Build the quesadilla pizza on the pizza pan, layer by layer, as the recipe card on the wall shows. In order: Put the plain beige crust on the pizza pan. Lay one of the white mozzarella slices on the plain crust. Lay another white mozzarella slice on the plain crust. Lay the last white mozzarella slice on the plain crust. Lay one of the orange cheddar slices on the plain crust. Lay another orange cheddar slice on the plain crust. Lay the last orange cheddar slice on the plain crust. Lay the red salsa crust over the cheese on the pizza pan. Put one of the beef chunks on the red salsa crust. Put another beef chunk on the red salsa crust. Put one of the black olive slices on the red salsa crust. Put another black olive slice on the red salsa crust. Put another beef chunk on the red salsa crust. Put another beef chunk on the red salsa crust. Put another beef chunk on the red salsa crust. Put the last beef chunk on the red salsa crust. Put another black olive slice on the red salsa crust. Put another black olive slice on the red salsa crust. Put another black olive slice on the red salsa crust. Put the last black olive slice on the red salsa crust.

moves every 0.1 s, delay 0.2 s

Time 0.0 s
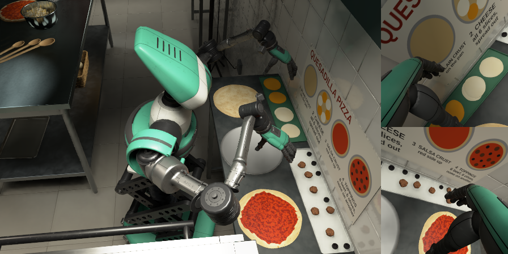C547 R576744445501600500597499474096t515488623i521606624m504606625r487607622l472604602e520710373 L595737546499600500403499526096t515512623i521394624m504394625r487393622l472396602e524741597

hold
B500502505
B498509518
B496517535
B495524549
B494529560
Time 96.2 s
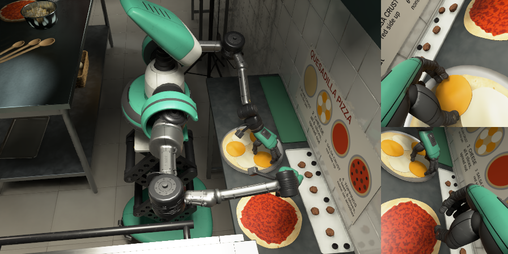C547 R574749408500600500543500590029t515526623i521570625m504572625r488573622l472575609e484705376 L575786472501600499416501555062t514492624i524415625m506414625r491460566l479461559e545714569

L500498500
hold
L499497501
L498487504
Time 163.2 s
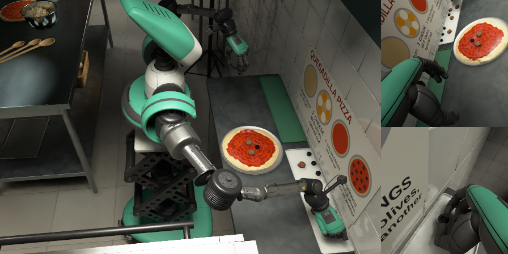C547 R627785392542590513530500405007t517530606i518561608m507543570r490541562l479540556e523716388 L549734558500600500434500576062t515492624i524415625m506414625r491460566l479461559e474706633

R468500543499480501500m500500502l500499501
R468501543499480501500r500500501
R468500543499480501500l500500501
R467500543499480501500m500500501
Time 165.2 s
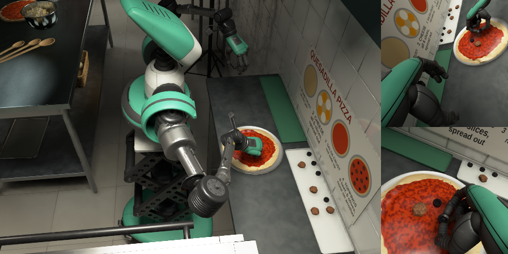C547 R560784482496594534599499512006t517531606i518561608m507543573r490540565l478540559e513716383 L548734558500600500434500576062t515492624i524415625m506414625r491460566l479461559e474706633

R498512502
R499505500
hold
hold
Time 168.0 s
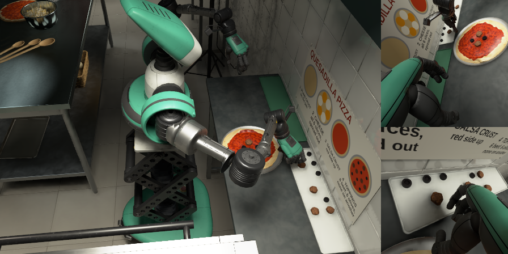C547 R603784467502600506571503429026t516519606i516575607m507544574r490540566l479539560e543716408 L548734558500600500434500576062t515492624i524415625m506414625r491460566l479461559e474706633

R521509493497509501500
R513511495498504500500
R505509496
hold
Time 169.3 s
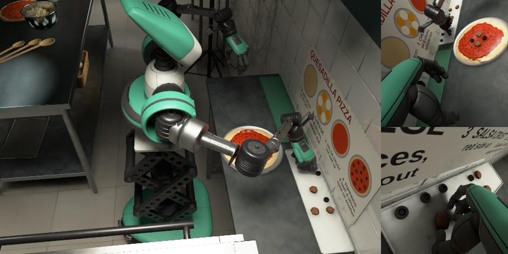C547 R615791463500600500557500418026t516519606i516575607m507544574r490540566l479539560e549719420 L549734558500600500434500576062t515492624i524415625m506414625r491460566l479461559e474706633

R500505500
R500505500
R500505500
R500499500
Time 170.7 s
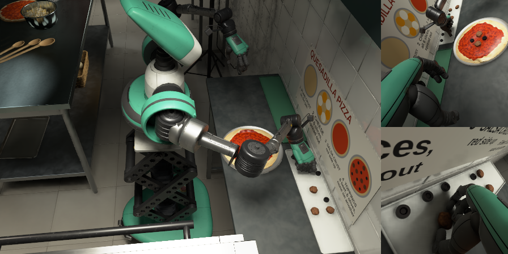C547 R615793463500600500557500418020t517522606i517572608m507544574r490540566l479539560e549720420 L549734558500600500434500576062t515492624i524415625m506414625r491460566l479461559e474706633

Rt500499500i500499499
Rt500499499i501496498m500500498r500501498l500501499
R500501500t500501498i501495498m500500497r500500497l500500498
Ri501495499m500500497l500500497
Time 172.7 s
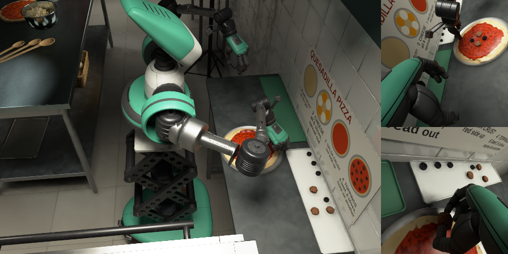C547 R588783483501600500574500432012t518526606i518563608m507544569r490541561l478540555e549717419 L549734558500600500434500576062t515492624i524415625m506414625r491460566l479461559e474706633

R493516505500499500500
R498509501
R500503500
hold
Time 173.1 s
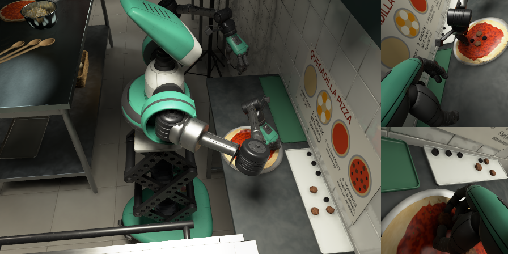C547 R582790488500600500576500435012t518526606i518563608m507544569r490541561l478540555e550722422 L549734558500600500434500576062t515492624i524415625m506414625r491460566l479461559e474706633

hold
R500499500
Rt499499500i499501499m500500502r500500501l501499501
R500498500t499495500i499508499m500499504r500499503l500500502
R500496499t499493501i499511499m499500505r500499505l500500502
R501487498t499494500i499510500r500499503l500500502e500491497
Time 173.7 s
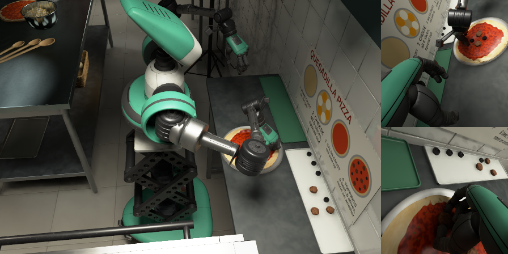C547 R582790488500600500576500435013t518526606i518564608m507544569r490541561l478540556e550722422 L549734558500600500434500576062t515492624i524415625m506414625r491460566l479461559e474706633

R504480494m500500502r500500502e499487493
R512481481501504499500e495487485
R520487468501507499500l500500501
R526493460502509498500
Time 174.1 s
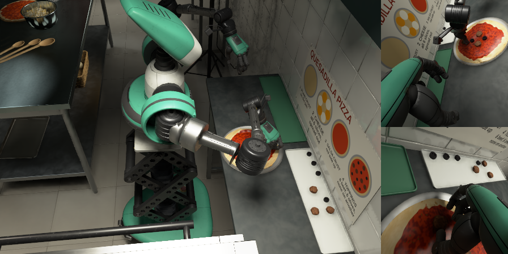C547 R583785487500600500576500435026t516519606i516575608m506544574r490540566l478540558e550719421 L549734558500600500434500576062t515492624i524415625m506414625r491460566l479461559e474706633

R528499458502510498500
R528503457502511498500l501499501
R528503458502511497500e489497483
R528502458502511497500
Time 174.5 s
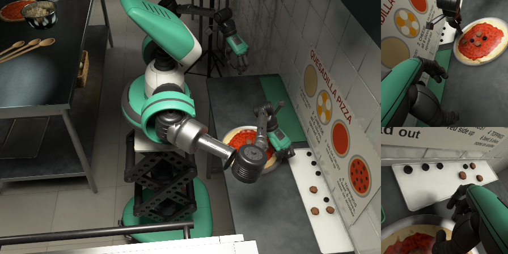C547 R593782471503600502568500426026t516518606i516576608m506543574r490540566l478540559e545717411 L549734558500600500434500576062t515492624i524415625m506414625r491460566l479461559e474706633

R528501458502511497500
R527503458502511497500
R527503458501510497500
R525503461501509498500
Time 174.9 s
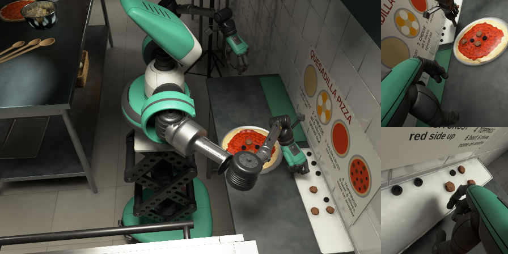C547 R605784453507600505555500416026t516518606i516576608m506543574r490540566l479539560e540716404 L548734558500600500434500576062t515492624i524415625m506414625r491460566l479461559e474706633

R522505468501508498500e498499498
R515510478501505498500
R508511488
R503509495
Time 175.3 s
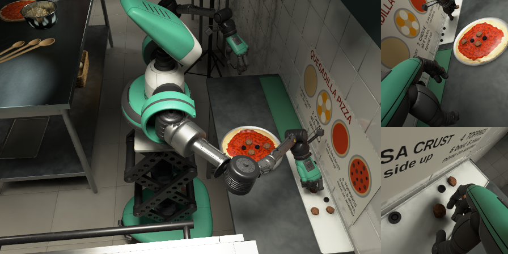C547 R616786437510599505543501410026t516518606i516576608m506543574r490540566l479539560e538717402 L549734558500600500434500576062t515492624i524415625m506414625r491460566l479461559e474706633

hold
hold
R499499500
hold
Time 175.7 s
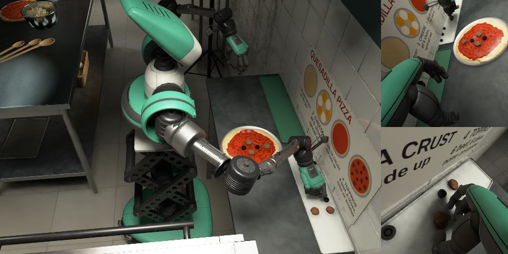C547 R618789433511599506542500409026t516518606i516576608m506543574r490540566l479539560e538718402 L549734558500600500434500576062t515492624i524415625m506414625r491460566l479461559e474706633

R501501499
R503503499
R503504500
R502505500
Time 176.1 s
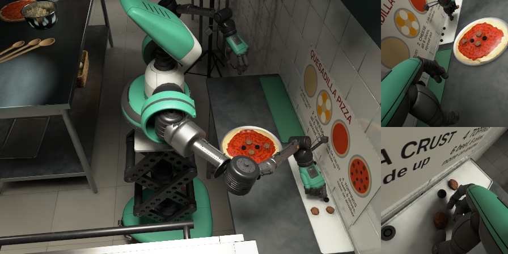C547 R618789433511599505542500409026t516518606i516576608m506543574r490540566l479539560e538718402 L548734558500600500434500576062t515492624i524415625m506414625r491460566l479461559e474706633

R501505500
R500505500
R500505500
R500505500
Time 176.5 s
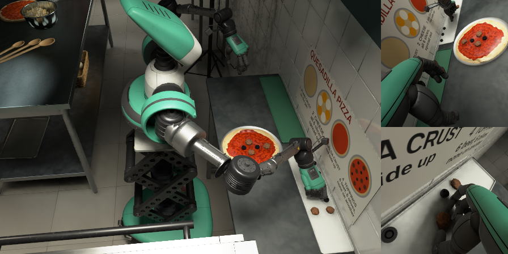C547 R619791433511599506542500409026t516518606i516576608m506543574r490540566l479539560e539719403 L549734558500600500434500576062t515492624i524415625m506414625r491460566l479461559e474706633

R500505500
R500500500
hold
Ri500499500
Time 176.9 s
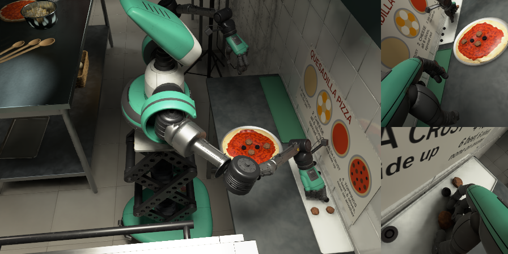C547 R619793433512599505542500409026t516518606i516575607m506543574r490540566l479539560e539720403 L548734558500600500434500576062t515492624i524415625m506414625r491460566l479461559e474706633

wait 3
Rt500501500i500499500
Rt501506500i501494500
Rt501512500i501488500
Ri501488500
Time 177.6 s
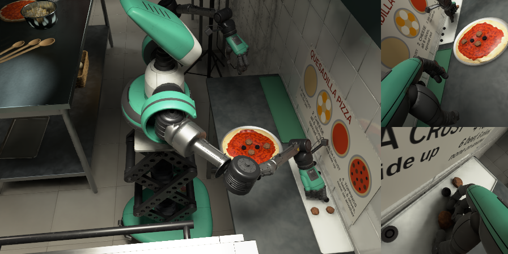C547 R619793433511599505542500409025t516519606i516575607m506543574r490540566l479539560e539719403 L549734558500600500434500576062t515492624i524415625m506414625r491460566l479461559e474706633

Ri501489500
Rt500498500i500498500
R499500500t500497498i501496498m500500498r500501498l500500498
Rt500500498i501495498m500500497r500500497
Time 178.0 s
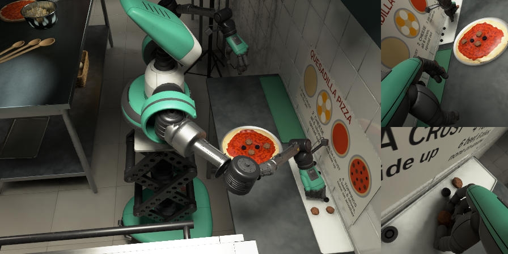C547 R619793433511599505542500409013t517526608i517565609m506543574r490540566l479539560e539719403 L548734558500600500434500576062t515492624i524415625m506414625r491460566l479461559e474706633

Rm500500497l501500497
Rm500500497r500500497l501501498
Rm500500497l500501498
Rr500501498
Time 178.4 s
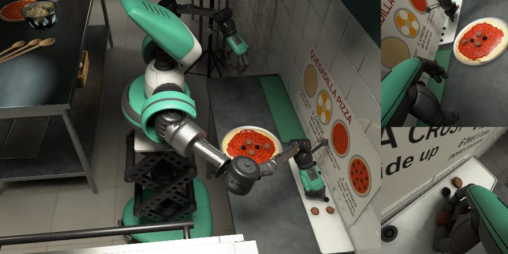C547 R619793433511599505542500409014t517524606i518564608m506543571r490540563l479539557e539719403 L549734558500600500434500576062t515492624i524415625m506414625r491460566l479461559e474706633

R499491501
R497480502
R487475509500498500500
R472479517500496501500
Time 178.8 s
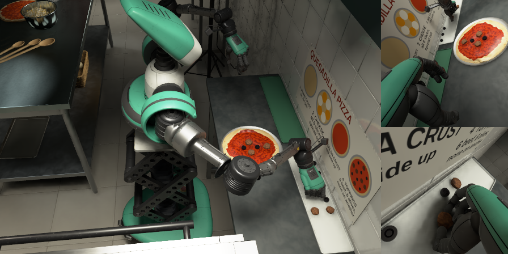C547 R619790433511599505542500409014t517524606i518564608m507543569r490541561l478540556e539719403 L549734558500600500434500576062t515492624i524415625m506414625r491460566l479461559e474706633

R462487523499494501500
R457494526499492500500
R455499528500491500500e492497492
R455501528500491501500
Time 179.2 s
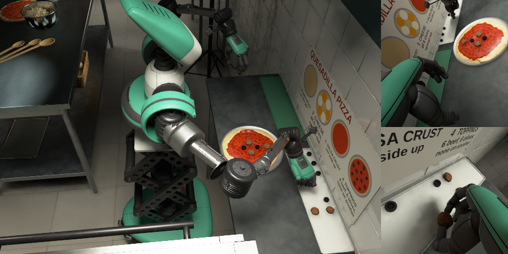C547 R607783441511599506548500412014t517524606i518564608m507543569r490541561l478540556e535716398 L548734558500600500434500576062t515492624i524415625m506414625r491460566l479461559e474706633

R455501528500491501500
R455502528500491501500
R455501529500490501500
R455501529500490501500e504503504
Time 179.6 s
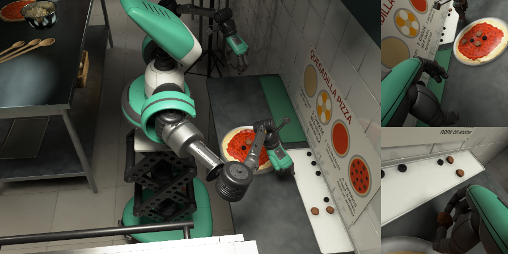C547 R588783453510599507559500419014t517524606i518564608m507543569r490541561l478540556e532716395 L549734558500600500434500576062t515492624i524415625m506414625r491460566l479461559e474706633

R459506526500492501500e507504507
R466512521500494501500
R477517514
R488518507
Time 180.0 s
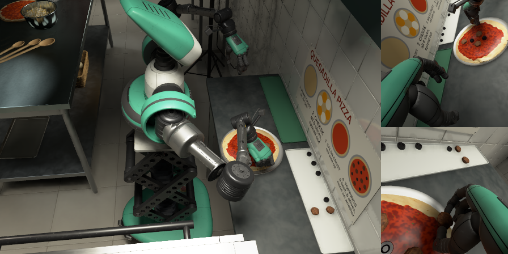C547 R570784465509599508569500427014t517524606i518564608m507543569r490541561l478540556e533718397 L548734558500600500434500576062t515492624i524415625m506414625r491460566l479461559e474706633

R496513503
R499506501
hold
hold
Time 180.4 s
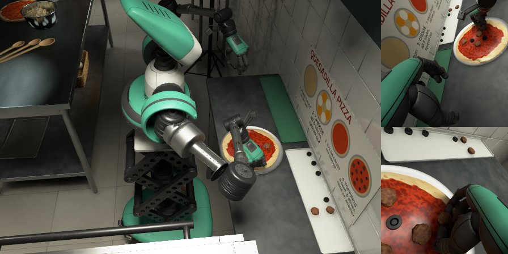C547 R566790468508599509570500428014t517524606i518563608m507543569r490541561l478540556e535722400 L549734558500600500434500576062t515492624i524415625m506414625r491460566l479461559e474706633

R500499500
Ri500499499
R500498500t499498500i499505500m500500503r500500502l500500502
R501496499t500495500i499510499m500500505r500500504
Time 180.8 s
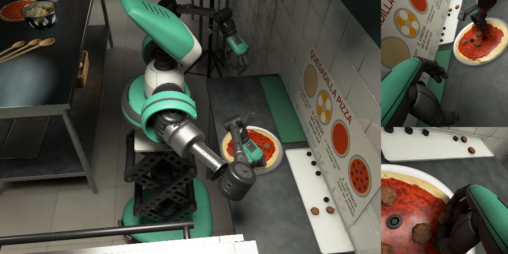C547 R566790468508599509570500428014t517524606i518564608m507543569r490541561l478540556e535722400 L548734558500600500434500576062t515492624i524415625m506414625r491460566l479461559e474706633

R503486497t500495500i499510499m500500505r500499504
R506477492t500496500r500500502l500500502
R518479479500504500500r500500501
R530488465500509500500r500500501e483488482
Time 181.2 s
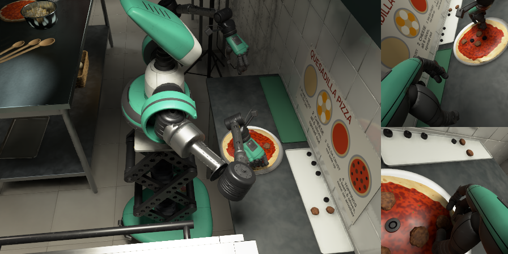C547 R567786467508599509570500428024t517519606i517574607m506543574r490540565l478540558e535721399 L549734558500600500434500576062t515492624i524415625m506414625r491460566l479461559e474706633

R536497458500512500500l501499501e484489484
R537500456500512499500
R537502457500512499500
R537502457500512500500
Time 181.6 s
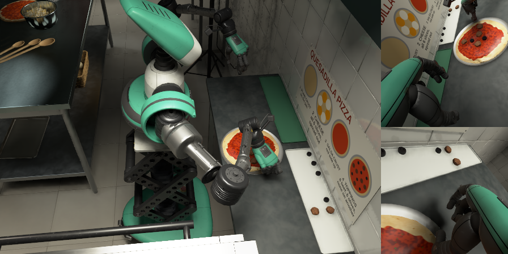C547 R579782452509599507560500420026t516518606i516575607m506543574r490540566l478539559e529716393 L548734558500600500434500576062t515492624i524415625m506414625r491460566l479461559e474706633

R537502457500512500500
R538502457500512499500
R538502457500513499500e504498503
R537502457500513499500e507497505
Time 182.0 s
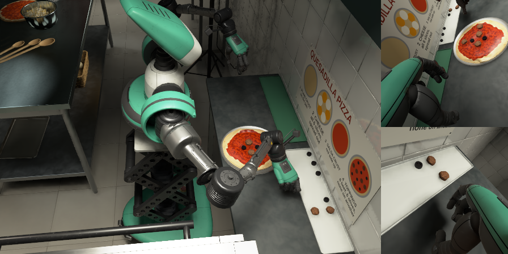C547 R595783433510599506545501411026t516518606i516575607m506543574r490540566l479539560e525716390 L548734558500600500434500576062t515492624i524415625m506414625r491460566l479461559e474706633

R535502460500511499500
R531505465499510499500
R522509475499506499500
R513513486
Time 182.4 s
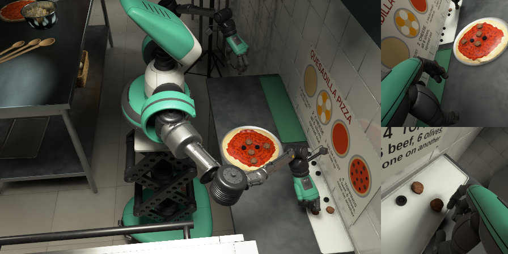C547 R610785415511599504529501404026t516518606i516575607m506543574r490540566l479539560e527715391 L549734558500600500434500576062t515492624i524415625m506414625r491460566l479461559e474706633

R506509494
hold
R499500501500500500500
R499500501
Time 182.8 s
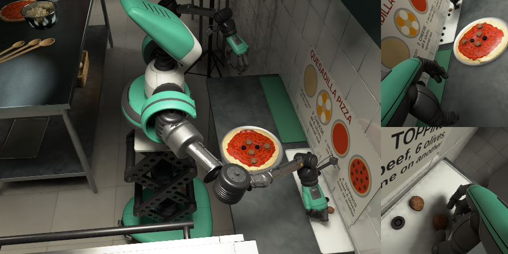C547 R615789409512599503526500403026t516518606i516575607m506543574r490540566l479539560e530717394 L549734558500600500434500576062t515492624i524415625m506414625r491460566l479461559e474706633

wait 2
R500502501
R500504502
R501505502
R501505501
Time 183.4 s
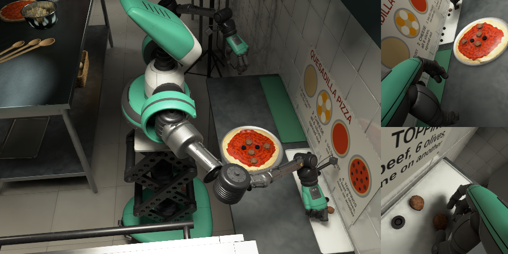C547 R615789410512599503526500403026t516518606i516575607m506543574r490540566l479539560e530717394 L549734558500600500434500576062t515492624i524415625m506414625r491460566l479461559e474706633

R500505500
R499505500
R500505500
R500505500
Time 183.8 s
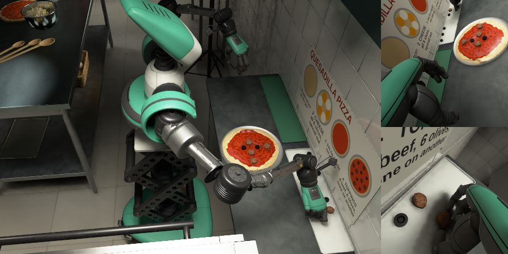C547 R615791410512599503526500403026t516518606i516575607m506543574r490540566l479539560e531718395 L549734558500600500434500576062t515492624i524415625m506414625r491460566l479461559e474706633

R500505500
R500500500
Ri500500501
hold
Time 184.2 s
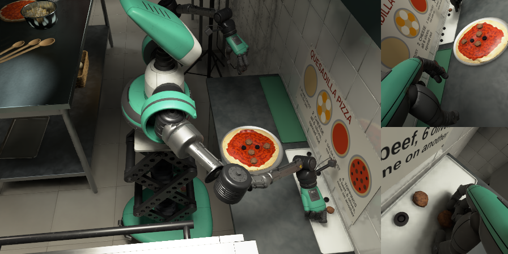C547 R615793410512599503526500403026t516518606i516575607m506543574r490540566l479539560e531719395 L548734558500600500434500576062t515492624i524415625m506414625r491460566l479461559e474706633

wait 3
R500500500i500500501
Rt500506500i500494500
Rt501511500i501489500
Rt501511500i501488500
Ri501488500
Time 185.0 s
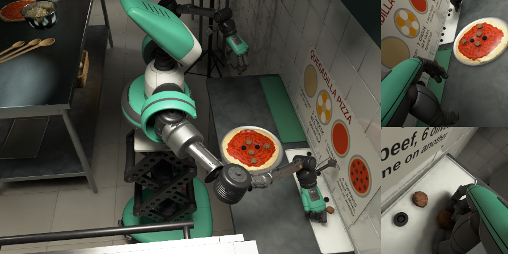C547 R615793410512599503526500403022t516521606i517572608m506543574r490540566l479539560e531719395 L548734558500600500434500576062t515492624i524415625m506414625r491460566l479461559e474706633

Rt500501500i500499500
Rt500497499i501496498m500500499r500500499l500500499
Rt500499499i501495498m500500497r500500497l500500498
Rt500501499l500500497
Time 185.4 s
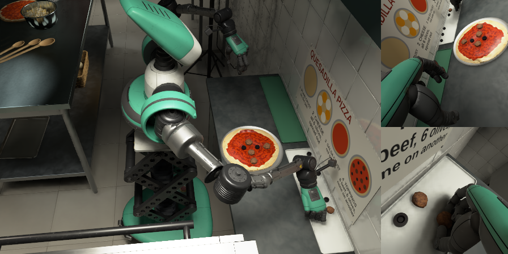C547 R615793410512599503526500403014t517525607i517566609m507543574r490540566l479539560e531719395 L548734558500600500434500576062t515492624i524415625m506414625r491460566l479461559e474706632

Rm500500497r500500497
Rm500500497r500501498l500501498
Rr500501498
R499493501i501496499
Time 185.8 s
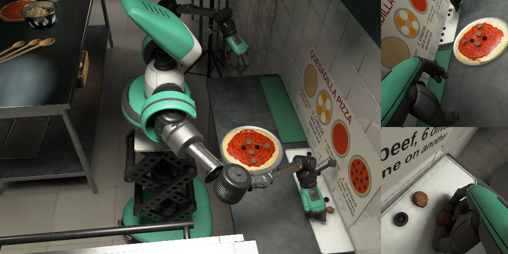C547 R615793410512599503526500403014t517524607i518564608m507543571r490540563l479539557e531719395 L548734558500600500434500576062t515492624i524415625m506414625r491460566l479461559e474706633

R497481503
R489475511500499500500t500502499
R477478524500495500500i500496498
R468485533500492500500
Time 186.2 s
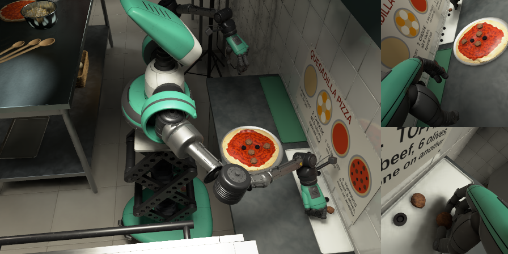C547 R614788411512599503526500403014t517524607i518564608m507543569r490541561l478540556e530718394 L549734558500600500434500576062t515492624i524415625m506414625r491460566l479461559e474706633

R463494538500491500500i500495498
R462499540500491500500
R462501540500490501500e497499498
R463501540500490501500e500497499
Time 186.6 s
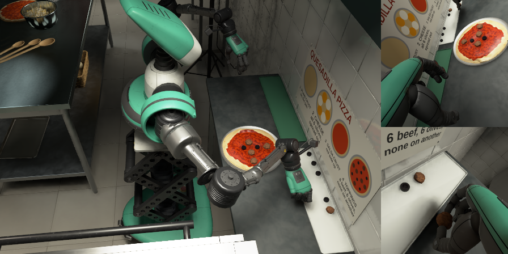C547 R600783426512599504536500407013t517525607i518564608m507543569r490541561l478540556e526716390 L548734558500600500434500576062t515492624i524415625m506414625r491460566l479461559e474706633

R463501539500490501500
R462501540500490501500
R462500540500490501500
R462501540500490501500
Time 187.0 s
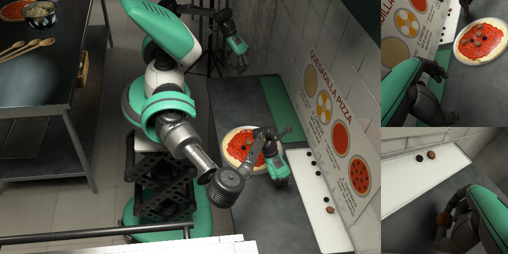C547 R585783442511599506549500413013t517525607i518563608m507543569r490541561l478540556e525716390 L549734558500600500434500576062t515492624i524415625m506414625r491460566l479461559e474706633

R462501540500490500500
R462501539500490500500e518507518
R463500539500490501500e522506524
R463500540500490501500
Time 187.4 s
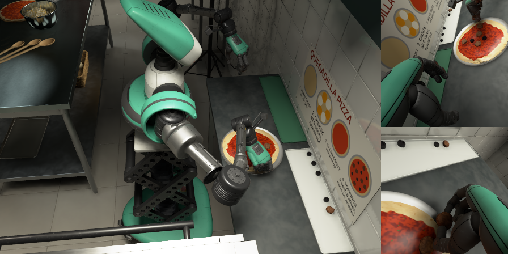C547 R569783460510599508561500421013t517525607i518563608m507543569r490541561l478540556e530719394 L549734558500600500434500576062t515492624i524415625m506414625r491460566l479461559e474706633

R463501539499490501500
R466504536500491500500
R470510532500493500500e519516535
R478515523500495501500e514512529
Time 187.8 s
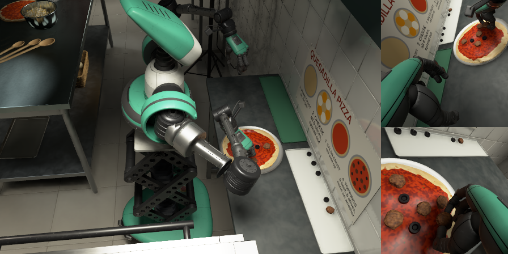C547 R553783477509599508572499431013t517525607i518563608m507543569r490541561l478540556e540723405 L548734558500600500434500576062t515492624i524415625m506414625r491460566l479461559e474706633

R489518512e506509517
R496515504
R499507500
hold
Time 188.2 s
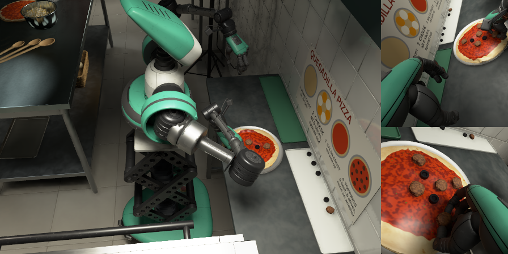C547 R546790485508599509576500435013t517525607i518563608m507543569r490541561l478540556e546729417 L549734558500600500434500576062t515492624i524415625m506414625r491460566l479461559e474706633

hold
hold
hold
R500499500i501496499
